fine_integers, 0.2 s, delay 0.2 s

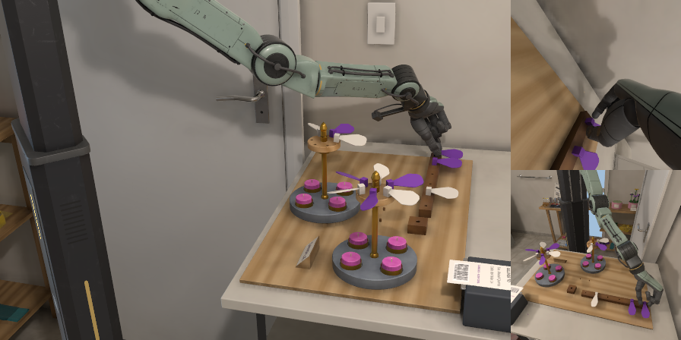R 844 -98 903, 31 -31 -90, 70 71 0, 9, tips 19 36 149, 21 76 150, 8 52 89, -13 49 79. Base. Camera -269 -1365 1622, 38 83 -42, 90 -44 -6
84447,-9822,90276,10330,25115,-2398,907,1931,3596,14857,2093,7579,15028,824,5247,8940,-1338,4857,7941,0,0,0

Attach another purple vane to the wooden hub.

84454,-9825,90163,10330,25121,-2399,0,1939,4283,14861,2194,6787,15039,822,5241,8944,-1309,4873,7871,2,0,3
